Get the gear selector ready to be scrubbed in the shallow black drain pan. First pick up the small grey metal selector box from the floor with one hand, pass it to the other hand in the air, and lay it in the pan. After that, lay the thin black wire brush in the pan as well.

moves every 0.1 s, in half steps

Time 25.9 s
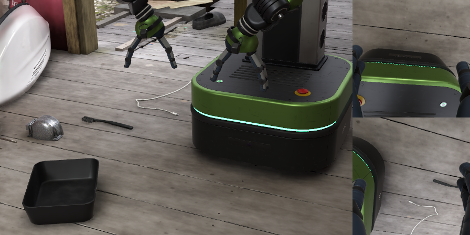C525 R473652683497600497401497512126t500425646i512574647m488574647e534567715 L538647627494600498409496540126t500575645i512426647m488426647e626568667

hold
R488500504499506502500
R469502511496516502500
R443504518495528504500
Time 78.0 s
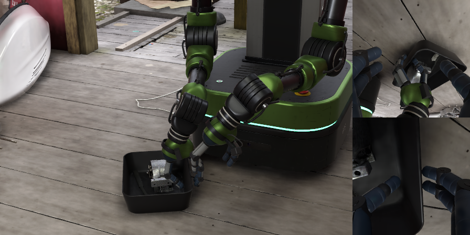C525 R500721615524597502597476506030t500476645i512523647m488523647e515639698 L517688585484594529411499455082t500550645i512451647m488451647e599636641

Rt500505500i500495500m500495500
Rt500505500i500495500m500495500
Ri500495500m500495500
Rt500505500i500495500m500495500
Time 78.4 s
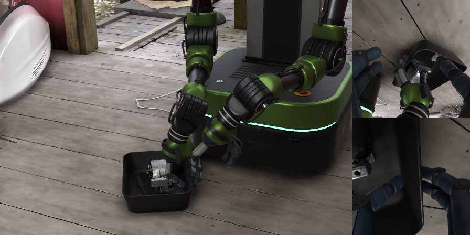C525 R500721615524597502597476506017t500482645i512517647m488516647e515639698 L517688585484594529411499455082t500550645i512451647m488451647e599636641

Rt500505500i500495500m500495500
Rt500505500i500495500m500495500
Rt500505500i500495500m500495500
Rt500505500i500495500m500495500
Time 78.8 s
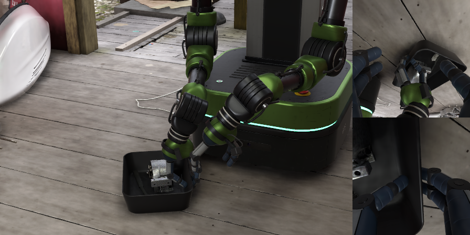C525 R500721615524597502597476506006t500488645i512511647m488511647e515639698 L517688585484594529411499455082t500550645i512451647m488451647e599636641

Rt500505500i500495500m500497500
Rt500505500i500500499m500500499
Rt500504498i500495498m500495498
Rt500512493i500488494m500487494
Rt500520488i500481491m500480491
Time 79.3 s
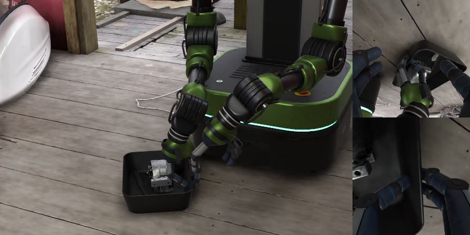C525 R500721616524597502597476506001t500492645i512510647m488510647e515639698 L517688585484594529411499455082t500550645i512451647m488451647e599636641

R494498498t500521487i500480490m500480490
R481498497t500520488i500481491
R466496494
R450496492t500519489
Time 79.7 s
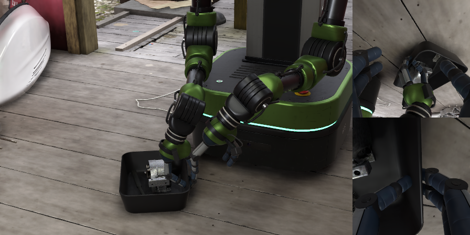C525 R498721615524597502597476506000t500493644i512509646m488508646e514639697 L517688585484594529411499455082t500550645i512451647m488451647e599636641

R438496489m500481491
R425496487
R413498487
R405496484
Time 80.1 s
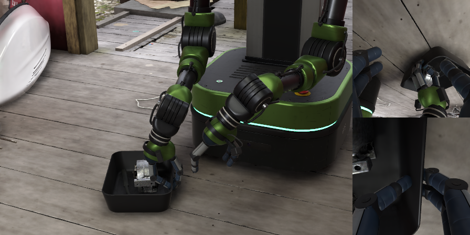C525 R488721614524597502597476506000t500493644i512509647m488507646e512638693 L517688585484594529411499455082t500550645i512451647m488451647e599636641

R403496485
R402496482i500479489m500484492
R401496484
R399496483
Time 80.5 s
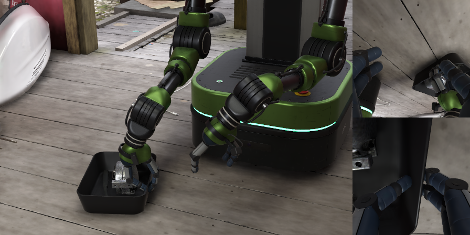C525 R468721611525597502597475506000t500493644i512510647m488507646e506636685 L517688585484594529411499455082t500550645i512451647m488451647e599636641

R399496483
R399496483
R403496485
R404494486
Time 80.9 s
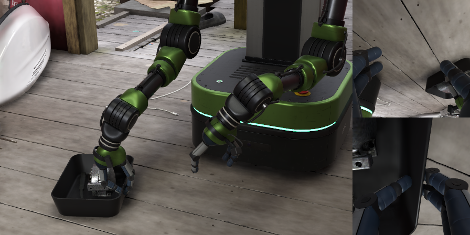C525 R451721608525597502597475506000t500493644i512510647m488507646e497632677 L517688585484594529411499455082t500550645i512451647m488451647e599636641

R413494487
R425494487
R437496490
R449496491
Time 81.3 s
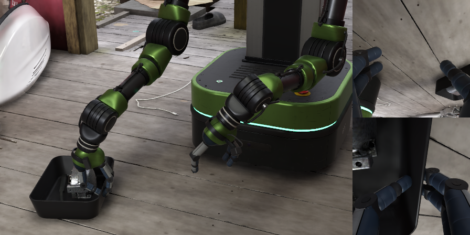C525 R438721606524597502597475506000t500493644i512510647m488507646e487626669 L517688585484594529411499455082t500550645i512451647m488451647e599636641

R464496493
hold
hold
hold
